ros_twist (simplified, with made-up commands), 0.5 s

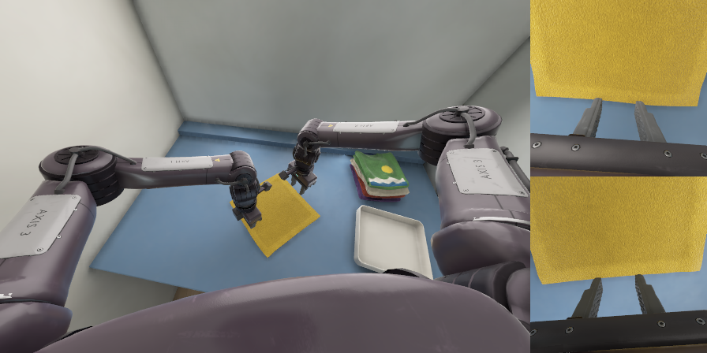R 505 -212 62, 1 0 -100, 90 43 1, 44. L 396 7 61, -1 2 -100, -90 -44 0, 43. Base. Camera 128 -13 687, 59 -9 -81, -16 -99 0

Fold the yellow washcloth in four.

right_twist: {linear: {x: -0.002, y: 0.006, z: -0.077}, angular: {x: 0.00, y: 0.01, z: 0.02}}
right_gripper: {position: 0.043}
left_twist: {linear: {x: -0.001, y: -0.003, z: -0.075}, angular: {x: -0.03, y: -0.01, z: 0.01}}
left_gripper: {position: 0.043}
cmd_vel: {linear: {x: 0.000, y: 0.000}, angular: {z: 0.000}}
